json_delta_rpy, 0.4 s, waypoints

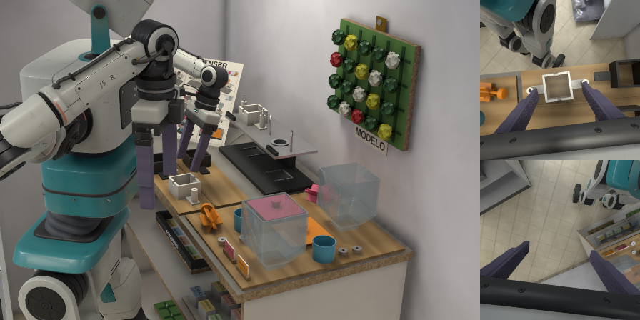R 301 -345 380, 0 0 -100, 0 100 0, 128. L 169 361 107, -26 -19 -95, -61 79 1, 92. Base. Camera 626 -1389 908, -16 90 -40, 98 18 2

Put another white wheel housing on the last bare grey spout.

{"right": {"position": {"x": 0.0, "y": -0.1, "z": 0.3}}, "left": {"position": {"x": -5.8, "y": -13.5, "z": -5.6}, "rotation": {"roll": -1.0, "pitch": 0.4, "yaw": 0.0}}}
